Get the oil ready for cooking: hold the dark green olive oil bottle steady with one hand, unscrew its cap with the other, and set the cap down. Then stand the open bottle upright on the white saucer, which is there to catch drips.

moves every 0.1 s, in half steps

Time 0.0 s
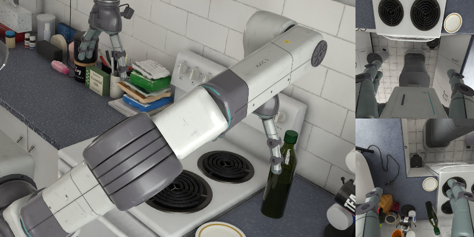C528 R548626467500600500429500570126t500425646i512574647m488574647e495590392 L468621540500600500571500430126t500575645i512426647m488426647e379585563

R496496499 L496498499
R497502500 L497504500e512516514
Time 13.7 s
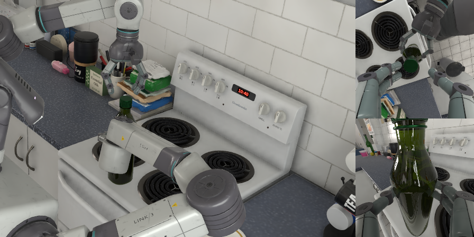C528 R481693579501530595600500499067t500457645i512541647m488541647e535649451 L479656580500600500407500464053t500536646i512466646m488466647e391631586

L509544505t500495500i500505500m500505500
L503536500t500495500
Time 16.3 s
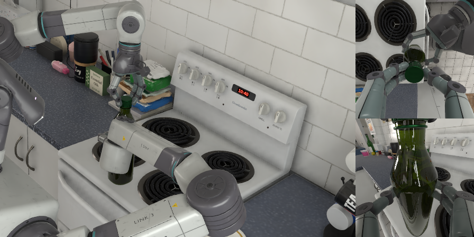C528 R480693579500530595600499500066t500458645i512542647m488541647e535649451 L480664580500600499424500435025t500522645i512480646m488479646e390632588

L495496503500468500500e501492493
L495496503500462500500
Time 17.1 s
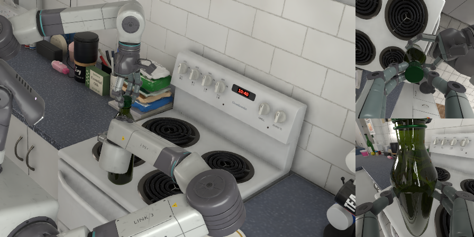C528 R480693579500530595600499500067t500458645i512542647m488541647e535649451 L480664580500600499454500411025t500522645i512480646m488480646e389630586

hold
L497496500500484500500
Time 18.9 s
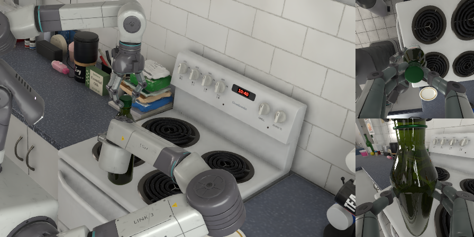C528 R481693579501530595600499499066t500458645i512541647m488541646e535649451 L481664580500600500578500563025t500522644i512480646m488480646e388625582

L500496500500386500500e508506503
L500496500500384500500
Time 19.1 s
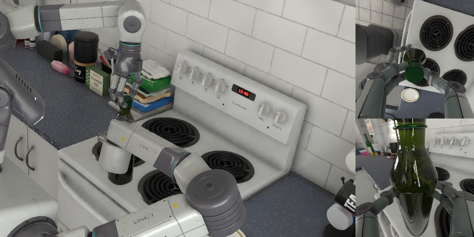C528 R481693579501530595600500499066t500458645i512541647m488541646e535649451 L481663580500600500547500588025t500522644i512480646m488479646e388625582

L500496500500384500500e506504502
L498496499500386500500
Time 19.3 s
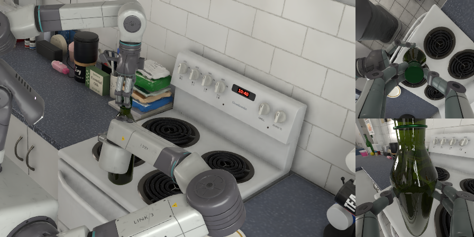C528 R481693579501530595600500499066t500458645i512541647m488541646e535649451 L481663581500600500519500598025t500522644i512480646m488479646e388625582

L498496499500384500500e506504502
L500496500500384500500
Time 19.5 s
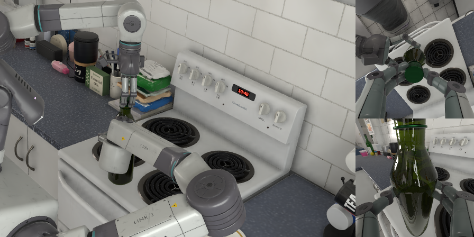C528 R481693579501530595600500499067t500458645i512542647m488541646e535649451 L481663580500600500469500595025t500522644i512480646m488479646e388624581

L500496500500384500500e508506503
L500496500500384500500e506504502
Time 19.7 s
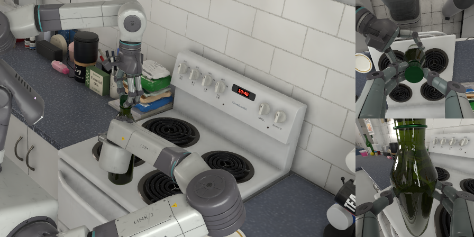C528 R481693579501530595600500499067t500458645i512542647m488541646e535649451 L481663580500600500434500575025t500522644i512480646m488479646e388624581

L497496500500392500500
L499486502500430500500
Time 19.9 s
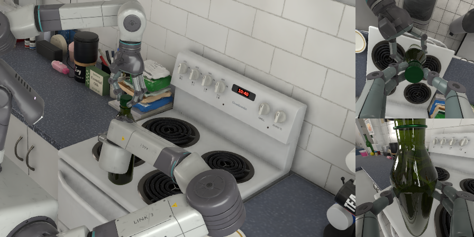C528 R481693579501530595600500499067t500458645i512541647m488541646e535649451 L481663581500600499411501545025t500522644i512480646m488479646e388624581

L498474499500470500500
L498466499
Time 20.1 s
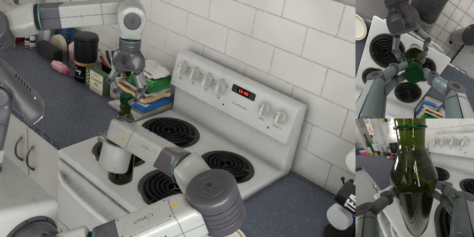C528 R481693579501530595600500499067t500458645i512541647m488541646e535649451 L481662581500600499406500533025t500522644i512480646m488479646e388623580

L499462502
L500474500
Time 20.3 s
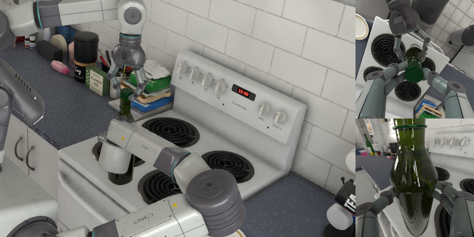C528 R481693579501530595600500499067t500457645i512541646m488541646e535649451 L481657581500600499405501532025t500522644i512480646m488479646e389623579

L498490499
hold
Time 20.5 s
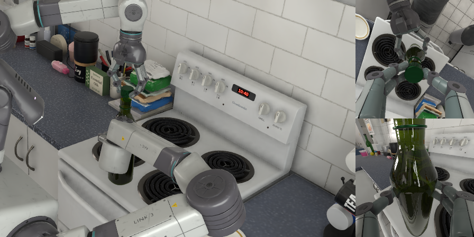C528 R481693579501530595600500499067t500457645i512541646m488541646e535649451 L481656581500600499405501532025t500522644i512480646m488479646e389622579

hold
L482498519
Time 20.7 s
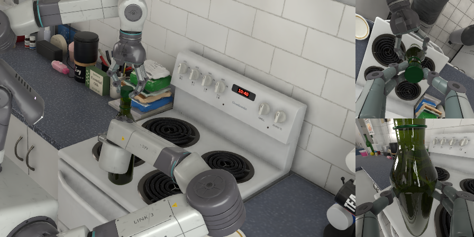C528 R481693579501530595600500499067t500457645i512541646m488541646e535649451 L481656581500600499405501533025t500522644i512480646m488479646e389622579

L466498540
L447504565
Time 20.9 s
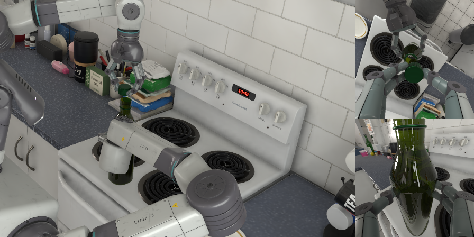C528 R481693579501530595600500499067t500457645i512541646m488541646e535649451 L479656583500600499405500533025t500522644i512480646m488479646e386623580

L437516577
L433538582
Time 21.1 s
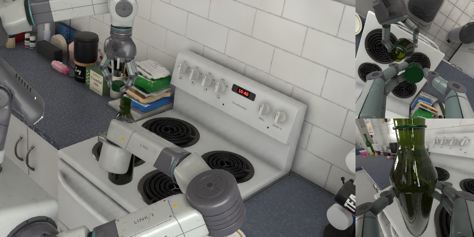C528 R481693579501530595600500499067t500457645i512541646m488541646e535649451 L472658592501600499405501533025t500522644i512480646m488479646e381625584

L437558577e446544549
L443572572502500501500e449550549
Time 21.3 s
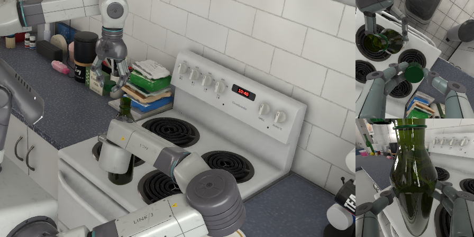C528 R481693579501530595600500499067t500457645i512541646m488541646e535649451 L465664601501600499405501533025t500522644i512480646m488479646e374629589

L447576568e451546540
L445578566e451544533
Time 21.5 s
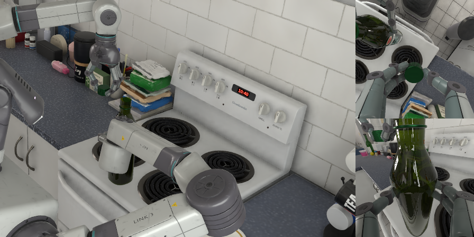C528 R481693579501530595600500499067t500457645i512541646m488541646e535649451 L460671608500600500405500533025t500522644i512480646m488479646e369633593

R500508497 L445580566e455558538
R500488497 L447578568e460560535
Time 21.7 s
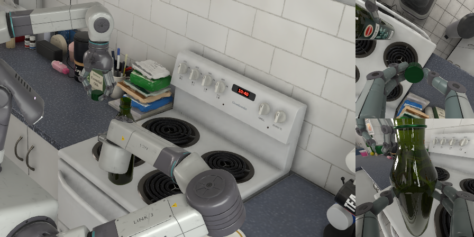C528 R481693579501530595600500499067t500457645i512541646m488541646e535649451 L454680615500600500405500533025t500522644i512480646m488479646e363639597

R502466494 L447578568t500471486m500525489
R511442489500504500500 L445578566
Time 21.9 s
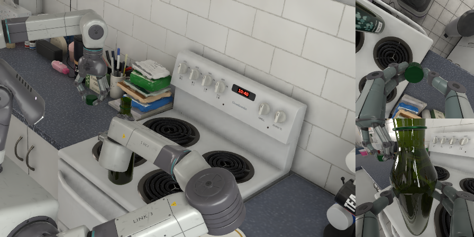C528 R481692579501532595600500499067t500457645i512541646m488541646e534647450 L449689623500600499405500533025t500522644i512480646m488479646e358645600

R522430479503510500500 L445572561
R539450460501520498500 L443574560e467554520
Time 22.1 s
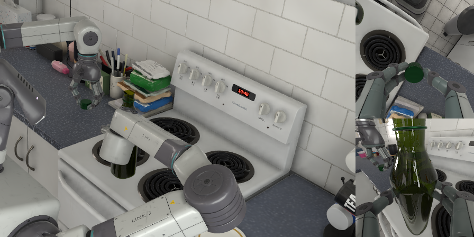C528 R483685578504531595600500496067t500457645i512541646m488541646e533644446 L444697630500600500405500533025t500522644i512480646m488479646e354649601

R559476447500530500500 L446578562
R574490441500538500500e507508462 L448584566
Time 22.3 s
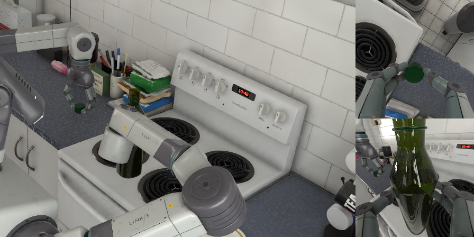C528 R489682573513531594599500486067t500457645i512541646m488541646e533642442 L438705636500600500405500533025t500522644i512480646m488479646e350655603

R576496442500540500500e506508467 L453584560
R574496441500540500500e503506470 L465586541
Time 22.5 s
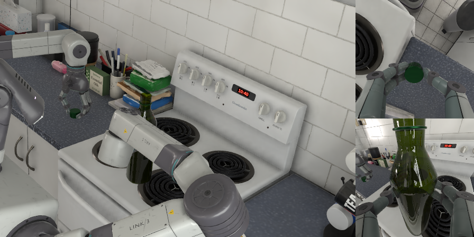C528 R497683567526531591596500473067t500457645i512541646m488541646e533643437 L433714643500600500405500533025t500522644i512480646m488479646e347659604

R575492440501540498500 L477586526e493546512
R574494438501540498500 L489574507
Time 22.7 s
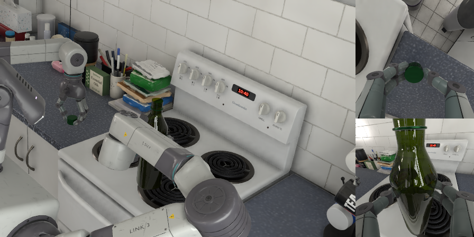C528 R505682561539531587591500460067t500457645i512541646m488541646e534643434 L431723646500600500405500533025t500522644i512480646m488479646e346664605

R574494441500540500500 L496556499
R574494441502540501500 L500540497
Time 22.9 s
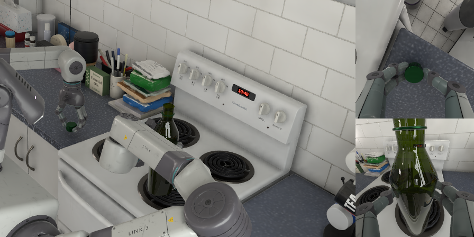C528 R512683555550531581585500447067t500457645i512541646m488541646e533643430 L430729646500600500405500533025t500522644i512480646m488479646e345666605

R576494442500542500500e502506484 L500534497t500478491i500517494m500519493
R576496442501542498500 L501518496t500492498i500506499m500507498
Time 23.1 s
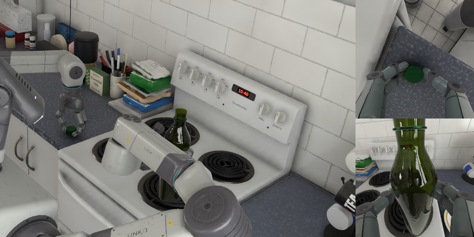C528 R520682549561531573577500436067t500457645i512541646m488541646e533643428 L430733647500600500405500533025t500522644i512480646m488479646e345668606

R576496442501540498500 Lt500501500i500499500m500499500
R574492441501540498500 L500500497t500501500
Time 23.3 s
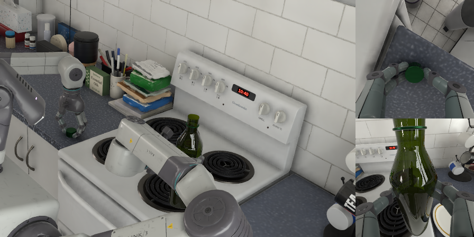C528 R528683543571531564567500426067t500457645i512541646m488541646e533644426 L430734646500600500405500533027t500524645i512480646m488479646e345668606

R573492443500540500500e503508492 Lt500501499i500498500m500498500
R576494442500542500500 Lt500501499i500497500m500497500
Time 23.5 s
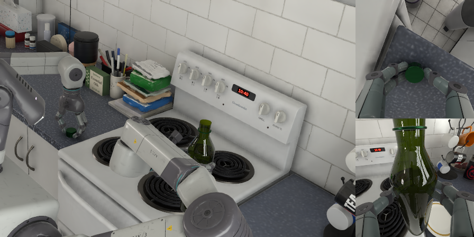C528 R536682537579531553556500417067t500457645i512541646m488541646e533644424 L430734646500600500405500532029t500525645i512479646m488478646e345668606

R576496445500540500500 Lt500505500i500492500m500492500
R573500446500538500500 Lt500511501i500485501m500486501
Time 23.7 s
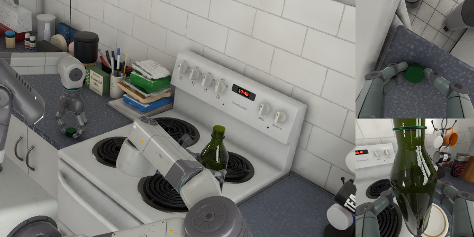C528 R544683531585531542544500410067t500457645i512541646m488541646e534645423 L430734647500600500405500532032t500527644i512478646m488477646e345668606

R564506451500534500500 L498496496i500484501m500484501
R543524465500524500500e507514511 L498478496t500509501i500485501m500486501
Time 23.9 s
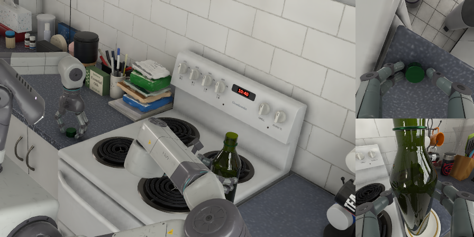C528 R551684526590531531532500405067t500457645i512541646m488541646e534645422 L430734646500600500405500532048t500534645i512468646m488468646e345668606

R522538482501514498500e512518517 L497458498t500503500i500490500m500490500
R506548492 L492430497t500499500i500499500m500499500
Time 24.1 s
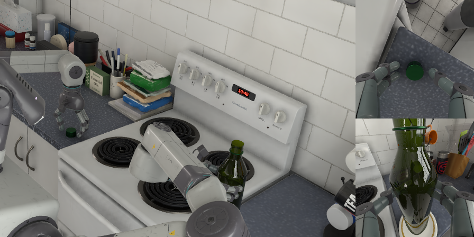C528 R554688524591531526527500404067t500457645i512541646m488541646e535647423 L430731646500600500405500532059t500537646i512461647m488461647e345667606

R498540496 L483416492i500504500m500504500
R495532496500500500500 L464412487i500506500m500506500
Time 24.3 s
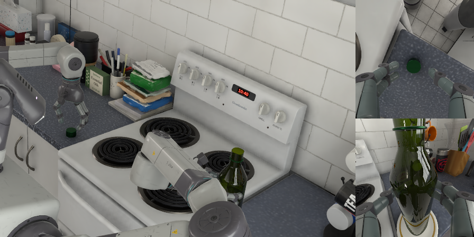C528 R555693524592531525527500404067t500457645i512541646m488541646e535648425 L429723646500600500405500532057t500536645i512462647m488462647e343665605

R495524496 L448418485
R497512498 L447430486
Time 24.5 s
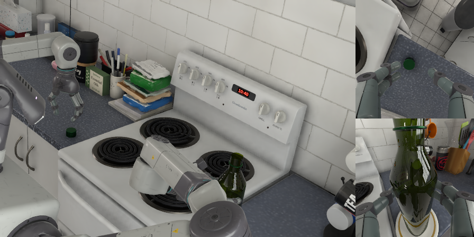C528 R554696523592531525526500404067t500457645i512541646m488541646e536649426 L424714645500600500405500532053t500535645i512465647m488465647e339665603

L454442487e474492487
L466456488e486490492
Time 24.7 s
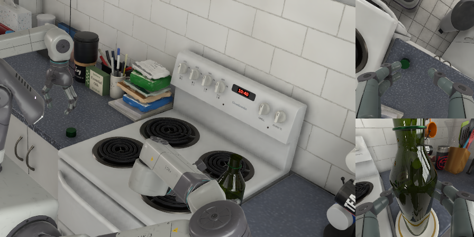C528 R554697523592530525526500404067t500457645i512541646m488541646e536649426 L419708644501600500405500533052t500535645i512466647m488466647e336665602

L476468491
L489484494
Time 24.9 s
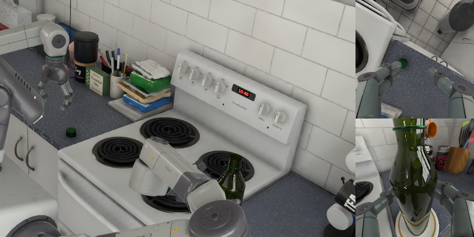C528 R554697523592530525526500404067t500457645i512541646m488541646e536649426 L417706643500600500405500533052t500535645i512466647m488466647e334664601

L495492496
hold
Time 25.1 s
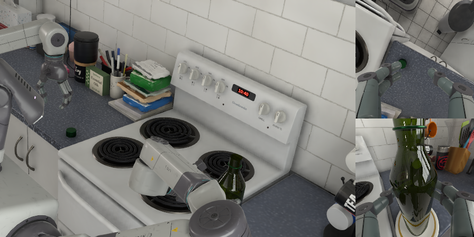C528 R554697524592531525526500404067t500457645i512541646m488541646e536649426 L416704643500600500405500533052t500535645i512466647m488466647e334664601

hold
L500496497
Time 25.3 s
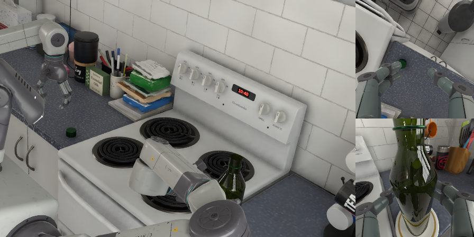C528 R554697524592531525526500404067t500457645i512541646m488541646e536649426 L416705643500600500405500533052t500535645i512466647m488466647e334664601

hold
L501494496
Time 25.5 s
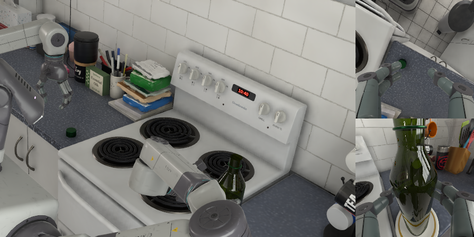C528 R554697524592531525526500404067t500457645i512541646m488541646e536649426 L416704643500600500405500533052t500535645i512466647m488466647e334664601

hold
hold
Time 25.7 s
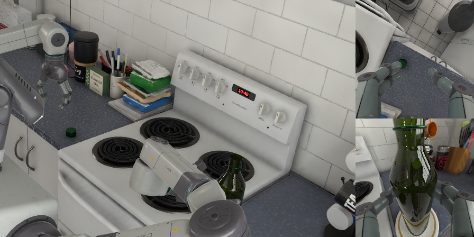C528 R554697524592531525527500404067t500457645i512541646m488541646e536649426 L416704643500600500405500533052t500535645i512466647m488466647e334664601

hold
R500500497t500518498i500485498m500486498
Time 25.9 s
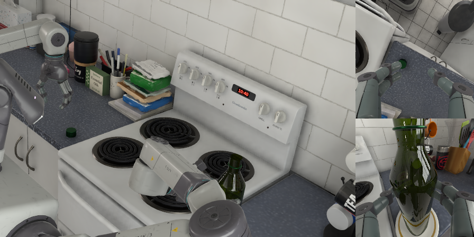C528 R554697524592531525527500404067t500457645i512541646m488541646e536649426 L416704643500600500405500533052t500535645i512466647m488466647e334664601

Rt500501500i500500501m500499500
Rt500499500i500501500m500501500
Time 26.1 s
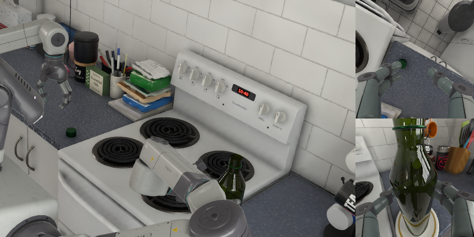C528 R554697524592530525527500404068t500456645i512542647m488541646e536649426 L416704643500600500405500533052t500535645i512466647m488466647e334664601

Rt500499500i500501500m500501500
Rt500499500i500502500m500502500
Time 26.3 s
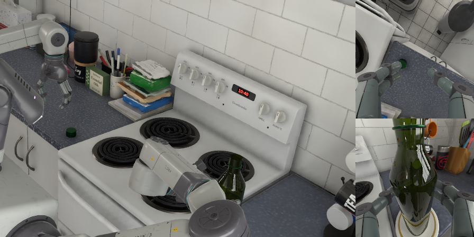C528 R554697524592531525526500404071t500455645i512543647m488543646e536649426 L416704643500600500405500533052t500535645i512466647m488466647e334664601

Rt500498500i500502500m500502500
Rt500492500i500508500m500509500
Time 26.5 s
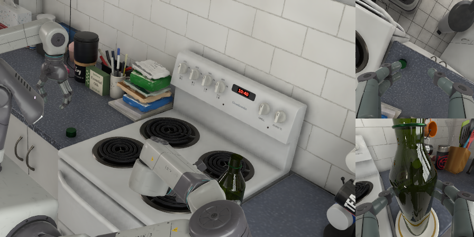C528 R554697524592531525526500404073t500454645i512544647m488544646e536649426 L416704643500600500405500533052t500535645i512466647m488466647e334664601

Rt500492500m500508500
Rt500495500
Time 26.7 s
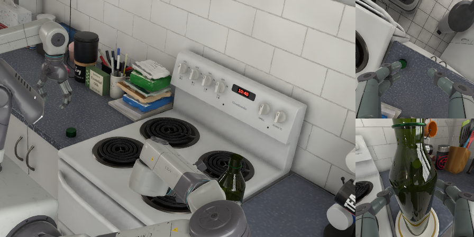C528 R554697524592531525526500404081t500450645i512548647m488548646e536649426 L416704643500600500405500533052t500535645i512466647m488466647e334664601

hold
hold
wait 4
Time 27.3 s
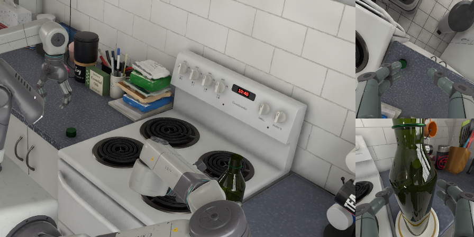C528 R554697524592531525526500404087t500447645i512551647m488551646e536649426 L416704643500600500405500533052t500535645i512466647m488466647e334664601

R479494491i500501500m500501500
R457490484t500496500i500505500m500505500e497496513
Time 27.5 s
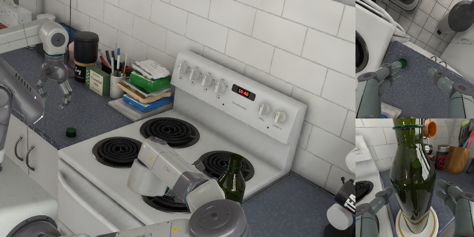C528 R553697523592531525526500404087t500447645i512551647m488551646e536649426 L416704643500600500405500533052t500535645i512466647m488466647e334664601

R426484478e495486519
R411480474e491478528
